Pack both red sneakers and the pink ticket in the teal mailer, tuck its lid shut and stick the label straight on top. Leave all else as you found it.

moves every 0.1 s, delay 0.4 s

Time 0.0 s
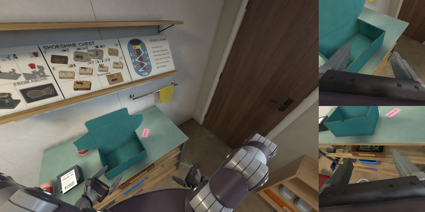C540 R534689317427548549560510580094e607604309 L442673308533540585590513459094e393588266

hold
R501500501503498498500 L499500500501502504500
R504500503508495494500 L497500501503505509500
R509500507516489486500 L493500503507510520500
R514501511526482477500 L488500505511516532500
R517500515531477473500 L485500506513520539500
R517498516532476472500 L485499507514521541500
R516496516532476472500 L486497508514522541500
R516495516532475472500 L486496508514522541500
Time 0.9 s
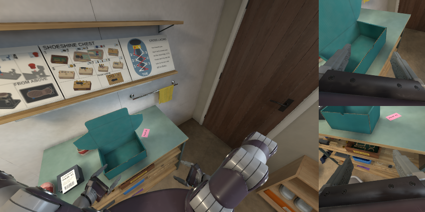C540 R537690320429551549544479587094e605600310 L438674310534542584575542449094e396585267

R515493516532475472500 L487495508514522540500
R514492516532474472500 L487494508515522540500
R512491516531474472500 L488493508515523540500
R511489516531473472500 L489492508514523540500
R511487517530473472500 L490491509514523539500
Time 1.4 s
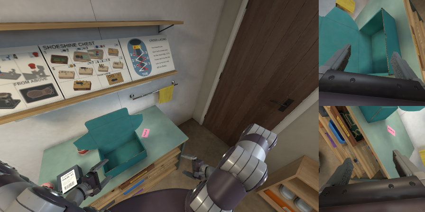C540 R546688329434556549479423560094e598589311 L431672314534547582498587451094e403577269

R509486516530473473500 L491491509514523539500
R508485516530473473500e492491498 L491490508514523539500e520490497
R507484516530473472500 L493488508515524539500
R506483515529472472500 L494488508515525539500
R504482514529472472500 L494488508514524539500
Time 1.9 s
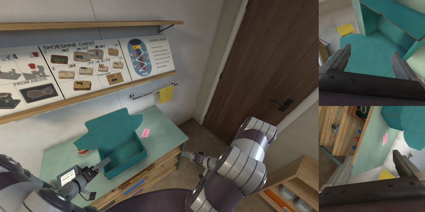C540 R551683337438560550429430496094e591581310 L425669319533550580429569487094e409572270

R502481513529472472500 L495487508514524539500
R502480513529472472500 L496486508515525539500
R501479513529472472500 L498485508514525539500e515491497
R499479512529471472500 L499485507514525539500e510488499
R498478510529471471500 L500485507514526539500e508487500
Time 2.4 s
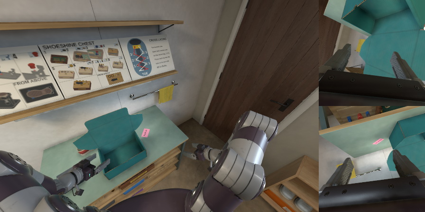C540 R555673346442562553432499427094e581569307 L421662324531553579409492542094e421565268

R496478508528471471500 L500485506514526538500e507488500
R495478508528471471500 L501484506514526538500e508488499
R494478507527472472500e479492481 L502484505514526537500e508487499
R493478505527471472500e483490483 L505484504514527538500e510489499
R492477503527471471500e488486490 L505485504514526538500e509488498
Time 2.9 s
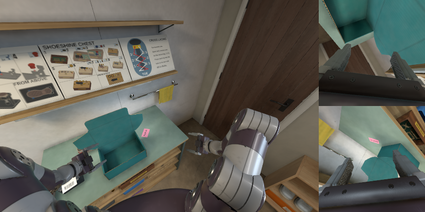C540 R554662353445562556496565424094e572562300 L420654328530556577469429563094e428559267

R491478502527471471500 L506484504514526537500
R490479501528471471500 L508485502513527537500
R489479499527471471500 L508485501513527538500
R488478497527471471500 L509484500514528538500
R487479496527471471500 L510485499514528537500
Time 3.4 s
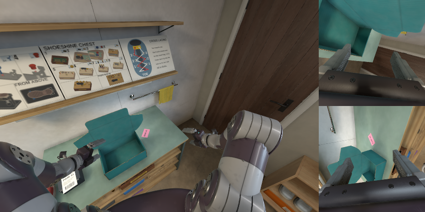C540 R550652356447562559565574480094e563557292 L422648331528557577553424538094e434554266

R487480495527471471500 L511486499513527537500
R489484495522475476500 L509489500510523531500
R491489497515483484500 L507493501507516521500
R494494499508491492500 L503497501504508510500
R498498499503496497500 L501499500501503503500
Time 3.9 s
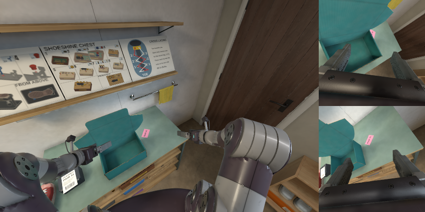C540 R543641355448560561584521551094e555552282 L427640332526559577596479483094e444551259

hold
hold
hold
hold
hold
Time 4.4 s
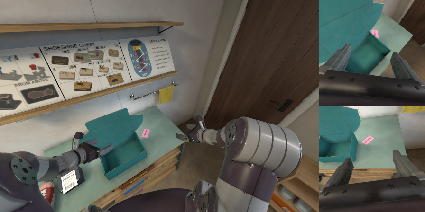C540 R541638353447559561575499566094e554550280 L429638332526559576595500467094e446549258

R500499499
hold
R500499499
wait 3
R500503500e501501502 L500503499e498502501
R500508500e501507502 L500508499e498507501
R500513500e500513501 L500513500e499513501
R500518500e501516501 L500518500e498517502
R500520499e501518503 L500520500e498518502
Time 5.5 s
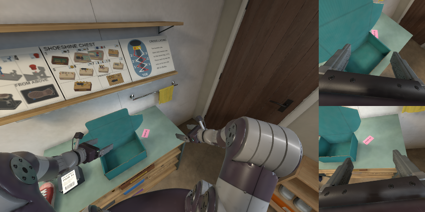C540 R541638353447559561575499566094e554550280 L429638332526559576595500468094e445550259

R500519499e500518501 L501519500e499518501
R500517500e500517500 L501517500e500518500
R500518500e500518500 L500518499e499518500
R500517499e500518500 L500517499e500518500
R500517499e500517499 L500517499e500518500
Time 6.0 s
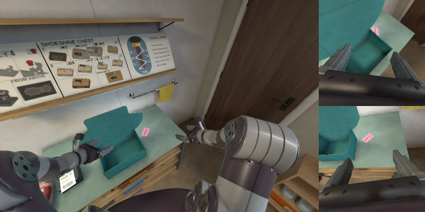C540 R541639353447559561575499566094e554551281 L429640332526559576595500468094e444551260

R500517500e500517500 L500517500e500518500
R500517500e500518500 L500517500e500518500
R500517500e500518500 L500517500e500518500
R500516499e499517499 L500516499e501517499
R500516499e500517499 L500516499e500517500
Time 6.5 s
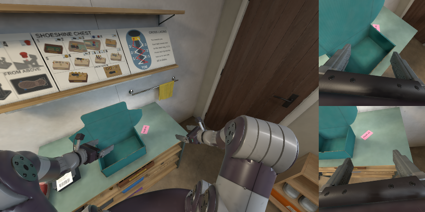C540 R541640353447559561575499566094e555551281 L429640332526559576595500468094e444551260

R500517499e500517500 L500517499e500517500
R500517500e500517500 L500517500e500518500
R500517500e500518500 L500517500e500518500
R500516500e500517499 L500516500e500517500
R500516499e500517499 L500516499e500517500
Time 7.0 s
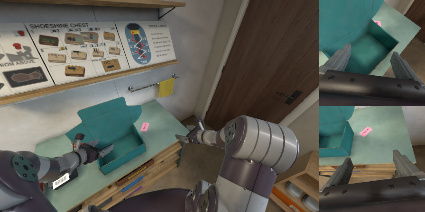C540 R541640353447559561575499566094e554551281 L429640332526559576595500468094e444551260

R500517499e500517500 L500517499e500518500
R501517500e500517500 L500517500e500517500
R501517500e500517500 L500517500e500518500
R500516500e500517499 L500516500e500517500
R500516500e500517500 L500516500e500517500
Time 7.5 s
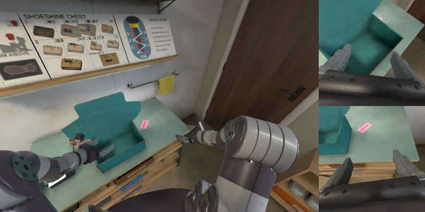C540 R541640353447559561575499566094e554551281 L429640332526559576595500468094e444551260

R500515499e499516499 L500516499e501517499
R500512499e498514496 L500512499e503515497
R500506500e498510496 L500506499e503510497
hold
hold
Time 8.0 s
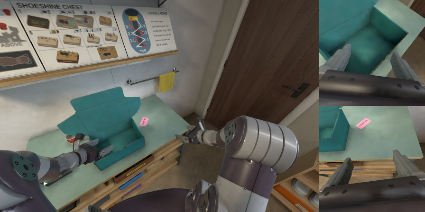C540 R541639353447559561575499566094e554551281 L429640332526559576595500468094e444551260

hold
hold
hold
B499503496
B495513484
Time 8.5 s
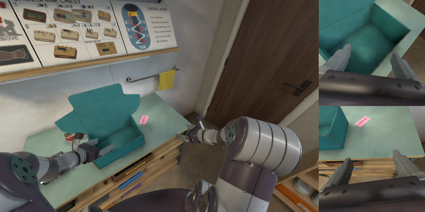C540 R541638353447559561575499566094e554550280 L429638332526559576595500468094e445550259

B490526467
L497500498 B485538451
B482547440
B481552435
B481552434
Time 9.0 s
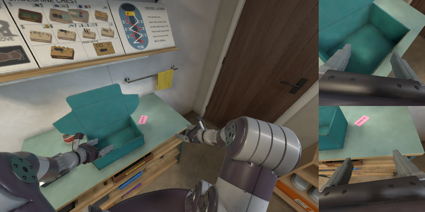C540 R540639353446559561575500566094e552550279 L428639331526560576595500468094e443550258

R500501501 B482548439
B485540449
B489530461
B494517478
hold
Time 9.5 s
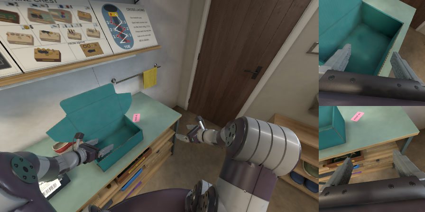C540 R541638354447559561575499566094e555550281 L429639332526559576595500468094e446550260

hold
hold
hold
hold
L491501491499496499500
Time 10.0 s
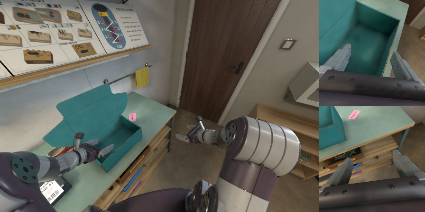C540 R541638353447559561575499566094e554550280 L430639332526559576595500468094e445550259

Re499500500 L482502482498492499500e496494496
Re499500500 L472503472498488499500e492491496
Re499500500 L465505464497485499500e489490495
L460507458496482498500e489492493
Re501499500 L459508457496480498500e490495490
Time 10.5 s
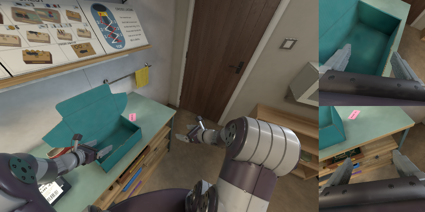C540 R541638353447559561575499566094e554550280 L427639329524560577596499471094e445549258

L459508455496479499500
L460508454496479499500
L462509453496479499500
L462510452496479500500
L463510451496478500500
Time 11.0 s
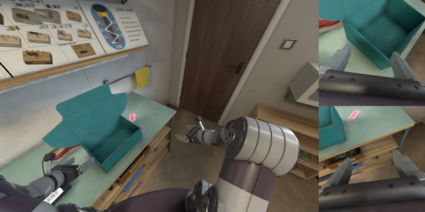C540 R541639353447559561575499566094e554550280 L405643306499564577600494506094e439546253

L465511449496477500500
L466512448496477500500
L466512447496477501500
L468512447496477501500
L469512448496477501500
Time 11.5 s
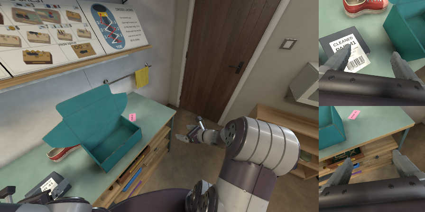C540 R541638353447559561575499566094e554550280 L386648279471567568590494544094e434547246

L473511454496479500500
L477509461496482500500
L483506471497487500500
L489504479498491500500
L494502488
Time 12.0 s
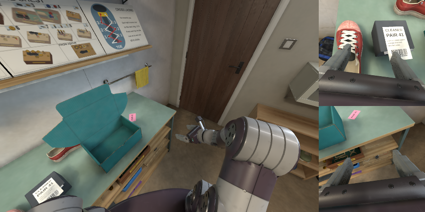C540 R541638353447559561575499566094e554550281 L370655252447570548565497576094e428552237

L498500496499498501500
hold
hold
hold
hold
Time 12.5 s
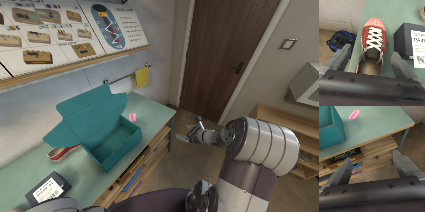C540 R541638353447559561575499566094e554550281 L365657242441571538554499584094e427554235

L500499501
hold
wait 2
L505496504500496500500
L508495508500494500500
L502504509499496500500
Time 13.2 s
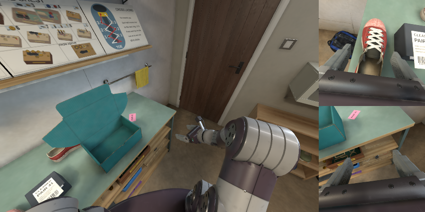C540 R541638353447559561575499566094e554550280 L365657242441571537554500584094e427554235

L492516508
L487522507
L486522507
L489519507
L492514505
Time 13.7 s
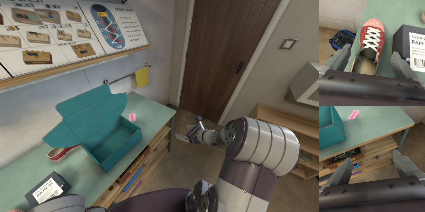C540 R541639353447559561575499566094e554550280 L364659246439572533548501588094e427555238

L494510504500499500500
L496508503
L498504501
L499501500
hold
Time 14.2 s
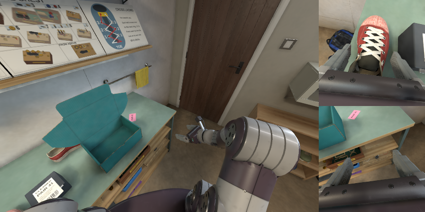C540 R541638353447559561575499566094e554550280 L359669249439572533548500588094e418562238

hold
L501499500500500500460
L501499500500500500460
L501500500500500500460
L500500501500500500490
L500501501500500500490
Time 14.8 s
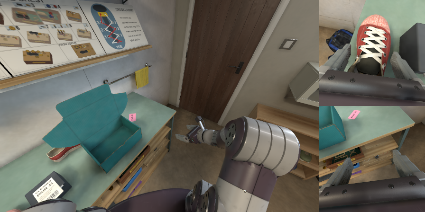C540 R541638353447559561575499566094e554550280 L358670249439572533548500588092e417563238

L500501501500500500490
L500501501499500500490
L500501501499500500490
L500502501500500500490
L500502501500500500490
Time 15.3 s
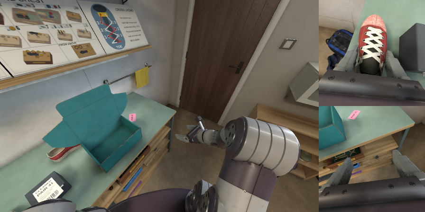C540 R541638353447559561575499566094e554550281 L358670249439572534548500588062e417563238

L500502502500500500490
L501502502500500500490
L501502502499500500490
L500502501499500500490
L500502501500500499490
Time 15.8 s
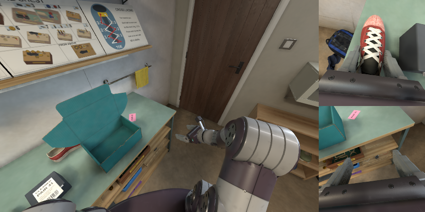C540 R541638353447559561575499566094e554550281 L358669249439572534548500588054e417563238

hold
hold
L500490501
L499478501500501500500
L500467503500504501500
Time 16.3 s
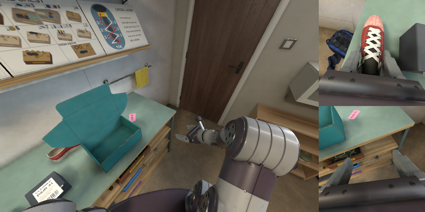C540 R541638353447559561575499566094e554550281 L358669249439571534548500588051e417563238

L503460507500508501500
L508452516500515500500
L514450526499520499500
L522457537499524497500
L529468545499526496500
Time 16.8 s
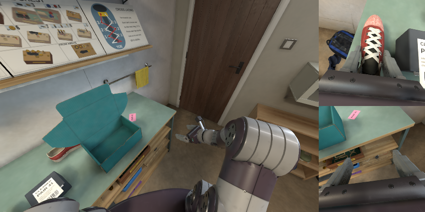C540 R541638353447559561575499566094e554550280 L359660250440572535551500586051e425555240

L534476550499526496500
L536481552499526495500
L538485553500526496500
L538487552500526497500
L537489552501525497500
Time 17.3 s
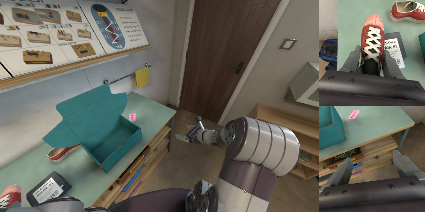C540 R541638353447559561575499566094e554550280 L369639268462576553580499559051e438543247

L537492552502524498500
L536495552503523499500
L535497553504522500500
L533499554504521501500
L532500554505520501500
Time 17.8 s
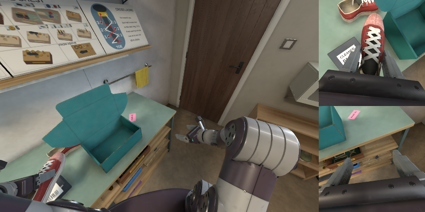C540 R541638353447559561575499566094e554550280 L388633296494578562598494517051e442541252

L531501554505519501500
L529502554505518501500
L527502555505517501500
L524502554505517501500
L520501549505515501500
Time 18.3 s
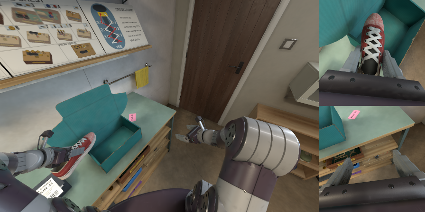C540 R541638353447559561575499566094e554550280 L405633326518575563597495478051e437544262

L515500541504512501500
L510499530503509501500
L506498521502506500500
L503497511
L501497503501501500500
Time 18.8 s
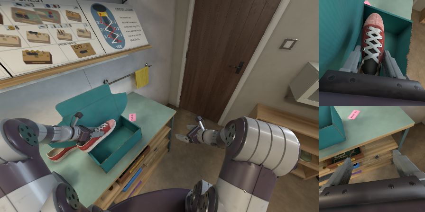C540 R541639353447559561575499566094e554550280 L417636354536572559586499450051e431551279

hold
hold
hold
hold
hold
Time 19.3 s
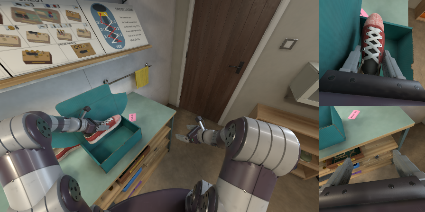C540 R541639353447559561575499566094e554550280 L419636362540571558582500443051e429553284

L501498498
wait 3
L500508499
L499519500
L499529500
L499534499
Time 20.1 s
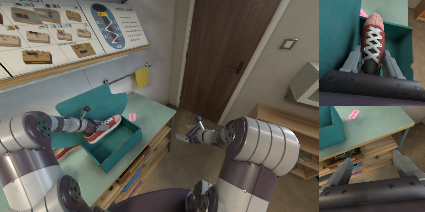C540 R541639353447559561575499566094e554550280 L419636362540571558582500443051e429553284

L500535498
L500535498
L501530498
L500524498
L500517499
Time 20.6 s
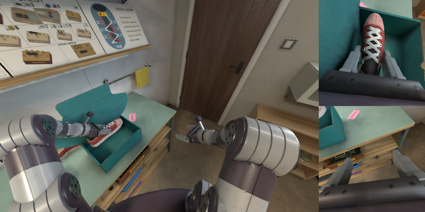C540 R541639353447559561575499566094e554550280 L419650362540571558582500443051e424561290

L501514498
L501510499
L500509499
L500505499
hold
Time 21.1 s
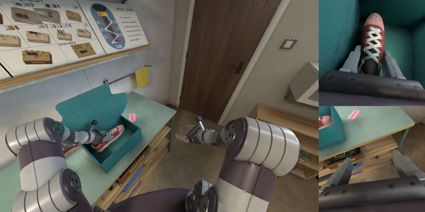C540 R541639353447559561575499566094e554550280 L419665362540571558582500443051e421568295

hold
hold
L500499499500499500527
hold
L501499499
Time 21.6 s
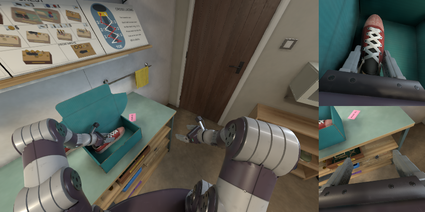C540 R541639353447559561575499566094e554550280 L419668362540571558582500443050e420570296

hold
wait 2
L500494499
L500484499
L501472499
L501461499
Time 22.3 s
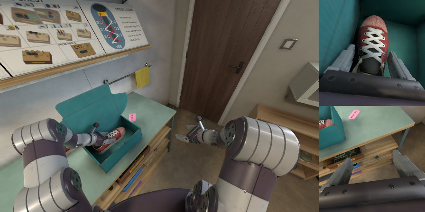C540 R541639353447559561575499566094e554550280 L419668362540571558582500443077e420570296

L498459491
L493462478
L487472464501499500500
L481483453501498500500
L476491449501498500500
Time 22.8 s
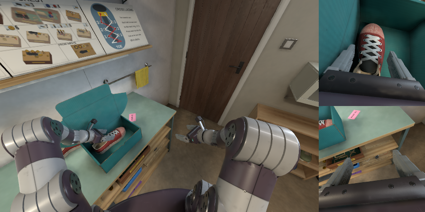C540 R541639353447559561575499566094e554550280 L419655361539571558583501444077e424560289

L472494449501498499500
L469498451501497497500
L468505452500496496500
L465511455500495495500
L461516462501495494500
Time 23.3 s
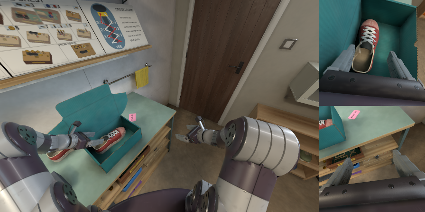C540 R541638353447559561575499566094e554550280 L409644339537570561585502447077e424552273

L455516476502497495500
L448512494503499497500
L447508512502500500500
L449507525500501503500
L454507534498502504500
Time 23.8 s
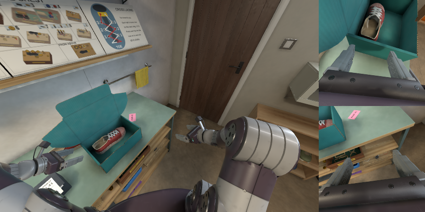C540 R541638353447559561575499566094e554550280 L390648316538565566589495454077e408559264

L457507538497503505500
L462507538498503505500
L468506534498502505500
L475505528498501504500
L482503520499501504500
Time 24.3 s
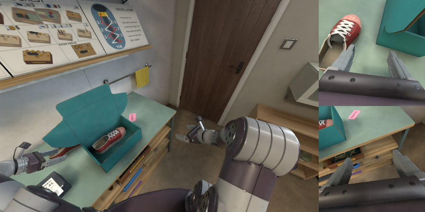C540 R541638353447559561575499566094e554550280 L363653326539566565587496451077e393577272

L489501513
hold
hold
hold
L502499500500504500517
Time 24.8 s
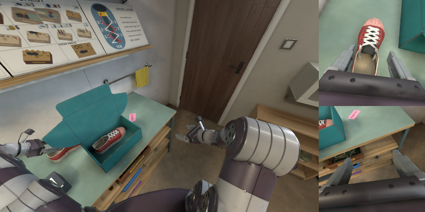C540 R541638353447559561575499566094e555550280 L349656340538571560585500447077e387593280

L504500501500507500500
L506506504500506500500
L509512507500504500500
L511519510
L511522511
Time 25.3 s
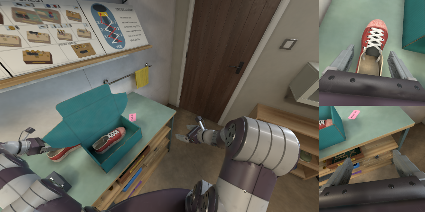C540 R541638353447559561575499566094e554550280 L348656341539571558583500444094e386596281

L510520511
L509517510
L507513507
L505509504
L503504502
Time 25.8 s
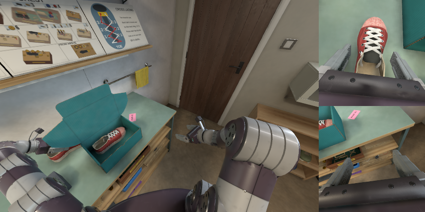C540 R541638353447559561575499566094e554550280 L353666346543571556580500440094e386602285

L502500500
hold
hold
L501498499500500501460
L501499499500500501460
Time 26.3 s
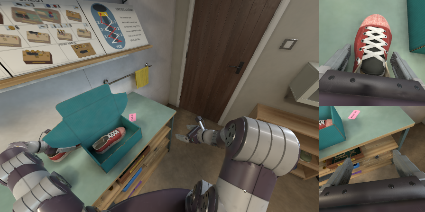C540 R541638353447559561575499566094e554550280 L355671350542571556580500440094e387604287

L501499499500500500460
L501499499500500500490
L502500499500500500490
L502500499500500500490
L501500499500501500490
